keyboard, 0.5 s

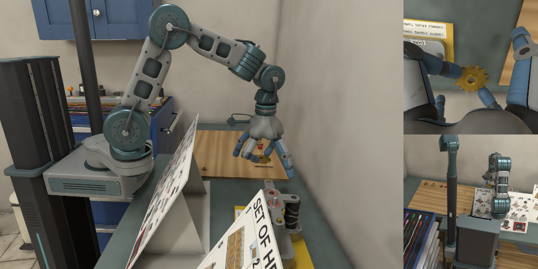R 183 353 676, 1 100 0, 72 -1 69, 43, tips 0 -30 128, 98 0 155, 0 32 128, -98 0 155. Base. Camera 1292, 0 36 93, 100 0 0

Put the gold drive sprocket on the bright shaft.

> a7 r13 s121 e4 x15
